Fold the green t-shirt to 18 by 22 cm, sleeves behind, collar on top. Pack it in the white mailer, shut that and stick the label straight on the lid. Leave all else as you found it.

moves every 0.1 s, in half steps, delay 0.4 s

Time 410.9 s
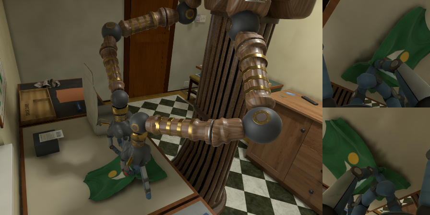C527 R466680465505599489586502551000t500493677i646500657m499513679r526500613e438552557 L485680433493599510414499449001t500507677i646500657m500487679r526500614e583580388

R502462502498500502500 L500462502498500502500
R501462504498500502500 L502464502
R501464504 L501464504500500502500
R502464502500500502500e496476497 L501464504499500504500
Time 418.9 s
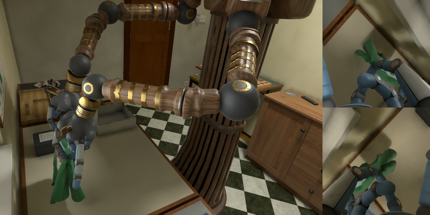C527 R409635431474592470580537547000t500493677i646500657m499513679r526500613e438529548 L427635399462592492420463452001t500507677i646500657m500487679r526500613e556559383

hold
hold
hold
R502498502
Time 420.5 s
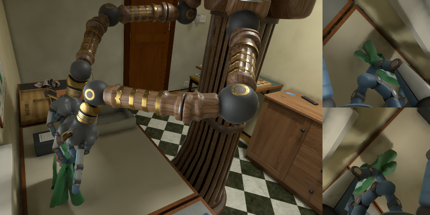C527 R410641432473591469579539547000t500493677i646500657m499513679r526500613e438532549 L429641400460591491421461453001t500507677i646500657m500487679r526500613e559563384

R531532520e502522500 L531532520
R531534520498500500500e502522502 L531532520500500502500
R531534520 L531534520
R531532520500500502500 L531532518
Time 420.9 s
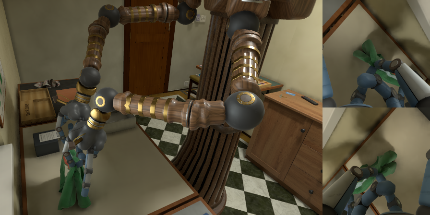C527 R417648435471591469578541546000t500493677i646500657m499513679r526500613e438534550 L436648404459590490421459454001t500507677i646500657m500487679r526500613e565569385

R533534520 L531532520
R531532520 L531534520
R530532522 L531532520498500502500
R530532522498500502500 L533532520
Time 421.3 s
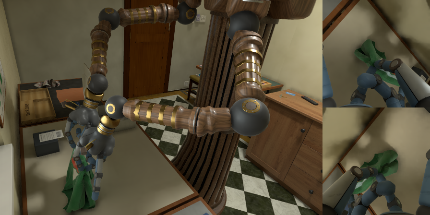C527 R423656439470590468578542546000t500493677i646500657m499513679r526500613e438538551 L442656407458590490422458454001t500507677i646500657m500487679r526500613e571574386

R531532520 L531532520
R531530520e505520497 L531530520
R533530520 L533530520
R533530520500500502500 L533530520500500502500
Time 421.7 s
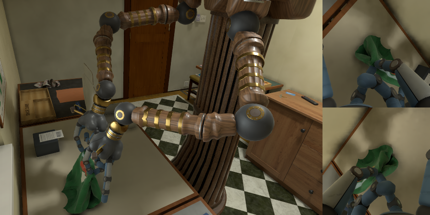C527 R430663443470590468578543546000t500493677i646500657m499513679r526500613e438543553 L449664411457590489422457454001t500507677i646500657m500487679r526500613e577579388

R532530522 L533530520
R534530523 L532528522
R532528522 L532528522498500500500
R532528522500500502500 L532528522
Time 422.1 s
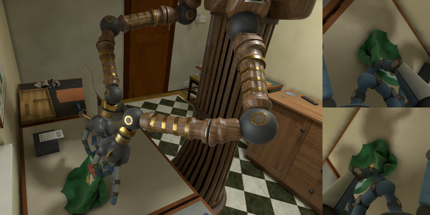C527 R436671447469589468578544546000t500493677i646500657m499513679r526500613e438548553 L456671415456589489423456454001t500507677i646500657m500487679r526500613e583584390

R535528521 L535528521498500502500
R535526521500500502500 L534526523
R536526523500500502500 L536526523
R536526523 L537526521e527520519
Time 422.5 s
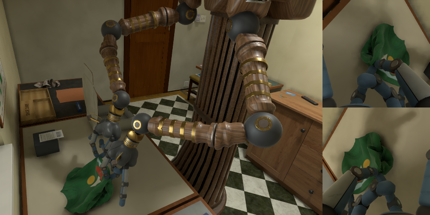C527 R444677451468589468577544546000t500493677i646500657m499513679r526500613e439553555 L463677419456589488423456454000t500507677i646500657m500487679r526500613e588588393

R534526523500500502500 L535526521498500502500e528520522
R536526523 L534526525e525516517
R536524523500500502500 L536524523
R532522522 L535522521
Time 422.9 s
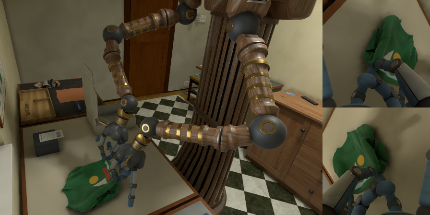C527 R451684456467589467577545546000t500493677i646500657m499513679r526500613e441559556 L470684424455589487423455455000t500507677i646500657m500487679r526500613e595592397

R529520520500502502500 L531520520498498500500
R529518518 L527518517
R526514515 L523514517
R520512514 L520510512e516508511
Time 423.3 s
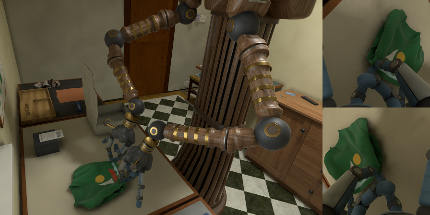C527 R459689460466588467576546546000t500493677i646500657m499513679r526500613e442565557 L478689428455588487423454455000t500507677i646500657m499487679r526500613e601595400

R514508511 L516508511e512508510
R511504508 L511504508500500502500e507504503
R505502505 L507502505
hold
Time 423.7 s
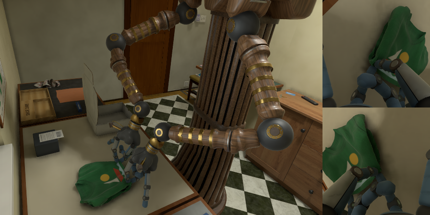C527 R464693463465588467576547545000t500493677i646500657m499513679r526500613e444569557 L483693431455588486424453455000t500507677i646500657m499487679r526500613e605597403

L500498502
R502498502
hold
hold
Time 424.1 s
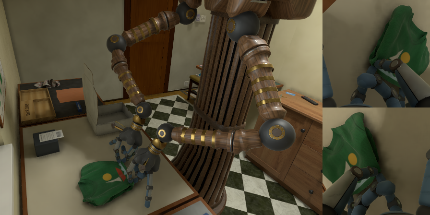C527 R465694464465588467576547545000t500493677i646500657m499513679r526500613e444570557 L484694432454588486424453455000t500507677i646500657m499487679r526500613e607598403

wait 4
R498492502 L498492502
R494486499e495484495 L496486499500500498500
R491480496500500498500 L493480497
R489474494 L489474494502500498500
R487466493501498496500 L485466493503500496500
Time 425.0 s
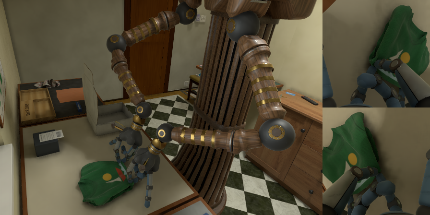C527 R465694464465588468576547545000t500493677i646500657m499513679r526500613e444569557 L484694432454588486424453455000t500507677i646500657m499487679r526500613e607598403

R483460493501498494500 L483460493503500494500e475482481
R483458493503500494500 L481456492
R483456493503500496500 L483456493503500496500
R485456491501500496500 L485458493503500496500
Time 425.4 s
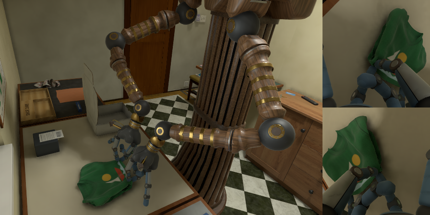C527 R463689463467589468577545545000t500493677i646500657m499513679r526500613e442564557 L482689431455589487423455455000t500507677i646500657m500487679r526500613e603594400

R485458493501500496500 L485456493503502496500
R487458493503500494500 L485456493503502496500e477480481
R487456493 L485456493503500494500e478484486
R487456493501498496500 L487456493503500494500e477478483
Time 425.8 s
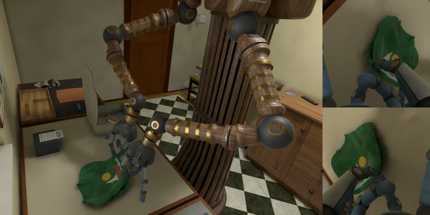C527 R459680460470590469578542546000t500493677i646500657m499513679r526500613e439556558 L478680429458590489422458454000t500507677i646500657m500487679r526500613e599590396

R489456496501498494500 L489456496503500496500
R489456496503500494500 L489456496503500496500
R489456496503500494500 L489456496503500494500
R489456496503500494500e495462495 L491456496503500494500
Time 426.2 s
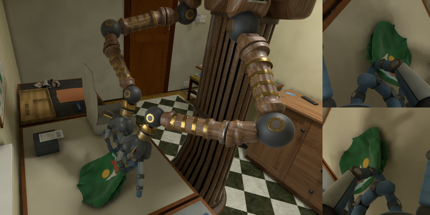C527 R456671458473591470579539547000t500493677i646500657m499513679r526500613e436548558 L475671427462592491420462453000t500507677i646500657m500487679r526500613e595585392

R491456496503500494500 L489454496503500496500
R493454495503500496500 L491454496503500496500
R491454496503500496500 L490454498503500494500
R492454499503500494500 L493454497501500494500
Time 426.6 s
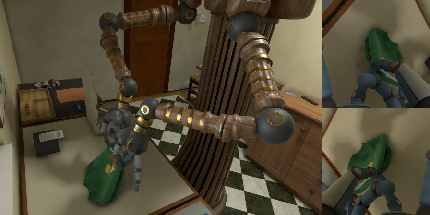C527 R453662457477593472581534548000t500493677i646500657m499513679r526500613e435540559 L472662425465593493419466452000t500507677i646500657m500487679r526500613e591579388

R490454498503500494500 L492456499503500494500
R492460499503500496500 L494460499
R496466499503500496500e501480496 L494466499501500496500
R498474500e500482498 L498474500e486492497
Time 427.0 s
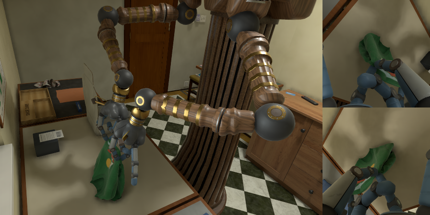C527 R451652456480594474582531549000t500493677i646500657m499513679r526500613e433533560 L470652424468595495418470451001t500507677i646500657m500487679r526500613e586573384

R498484502500500498500e501492496 L500482500500500498500
R501492504
L500494502
hold
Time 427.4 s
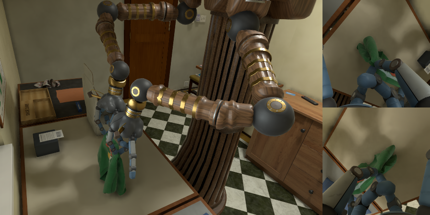C527 R450643455483596476583527549000t500493677i646500657m499513679r526500613e433527560 L468644423471596496417473451001t500507677i646500657m500487679r526500613e583569383

hold
hold
hold
hold
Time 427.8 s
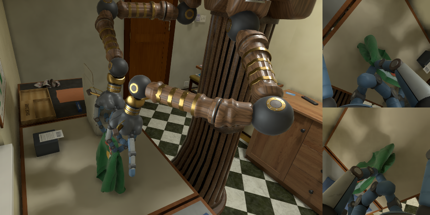C527 R450642455484596476583526549000t500493677i646500657m499513679r526500613e433527560 L468643423472596497417474451001t500507677i646500657m500487679r526500613e583569383

hold
hold
hold
hold
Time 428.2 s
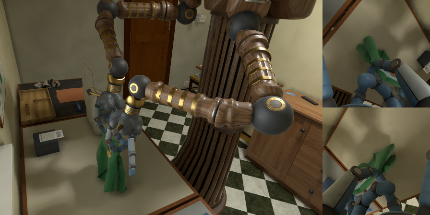C527 R450642455484596476583526550000t500493677i646500657m499513679r526500613e433527560 L468643423472596497417474451001t500507677i646500657m500487679r526500613e583569383

hold
hold
hold
hold
